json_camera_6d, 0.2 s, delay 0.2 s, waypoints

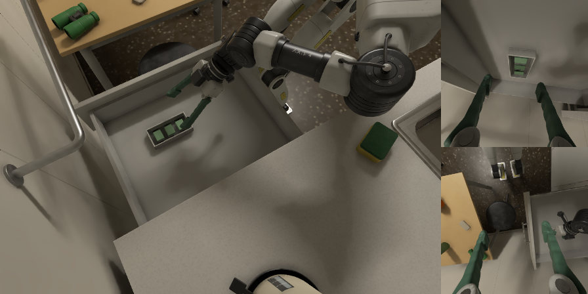R -43 -534 672, -1 39 92, 50 80 -33, 124. L -126 -116 818, -66 52 54, 40 85 -34, 104. Camera 805, 0 -39 -92
{"right": {"position": [-0.043, -0.534, 0.672], "rotation": [0.865, -0.460, 0.200, 0.502, 0.798, -0.333], "gripper": 0.124}, "left": {"position": [-0.126, -0.116, 0.818], "rotation": [0.632, 0.008, 0.775, 0.402, 0.852, -0.337], "gripper": 0.104}}

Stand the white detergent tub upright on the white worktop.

{"right": {"position": [-0.043, -0.534, 0.672], "rotation": [0.865, -0.460, 0.200, 0.502, 0.798, -0.334], "gripper": 0.124}, "left": {"position": [-0.126, -0.106, 0.825], "rotation": [0.666, -0.093, 0.740, 0.486, 0.807, -0.336], "gripper": 0.105}}
